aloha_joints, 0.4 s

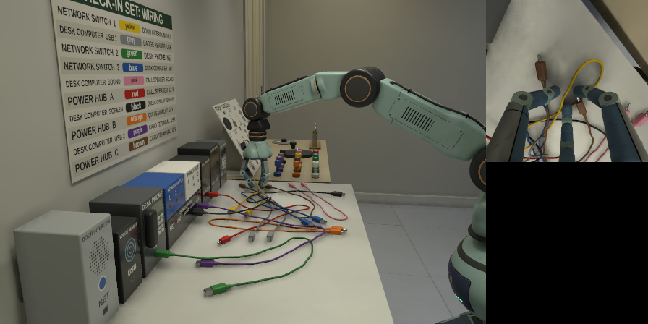R joints 24 44 53 5 72 143, 584 -252 18, -1 1 -100, -98 -21 0, 24, tips 0 -20 147, 17 10 147, -17 10 147. Torso joints 115. Base. Camera 394 1000 381, 18 -96 -22, -98 -19 -1
[0.412, 0.768, 0.925, 0.095, 1.262, 2.499, 0.17, 0.000, -0.020, 0.147, 0.017, 0.010, 0.147, -0.017, 0.010, 0.147, 0.115, 0.000, 0.000, 0.000]

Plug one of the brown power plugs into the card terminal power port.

[0.417, 0.745, 0.871, 0.094, 1.339, 2.502, 0.17, 0.000, -0.020, 0.147, 0.017, 0.010, 0.147, -0.017, 0.009, 0.147, 0.115, 0.000, 0.000, 0.000]
